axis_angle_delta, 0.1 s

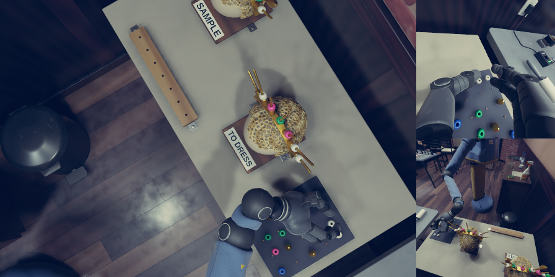R 482 -1062 116, -19 -77 -61, -94 -4 35, 20, tips 0 -22 176, 15 21 178, -15 21 178. Base. Camera 575 -757 1520, 9 1 -100, -2 -100 -1

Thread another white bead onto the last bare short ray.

position: -1.3 -2.4 -3.5; rotation: 0.01 -0.78 -0.63 3.2; gripper: 2.0; thumb: 0.0 0.0 0.0; index: 0.0 0.0 0.0; middle: 0.0 0.0 0.0
base: 0.0 0.0 0.0
